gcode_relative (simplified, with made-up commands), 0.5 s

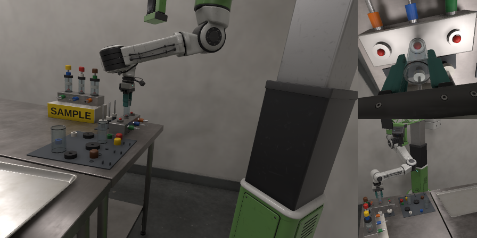R 765 160 145, 0 0 -100, -76 65 0, 35. Base. Camera -314 545 373, 79 -56 -24, -55 -83 12

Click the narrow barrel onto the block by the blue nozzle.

G91 G1 X0.1 Y0.2 Z-20.2 A0.0 B0.0 C0.0 S21.5
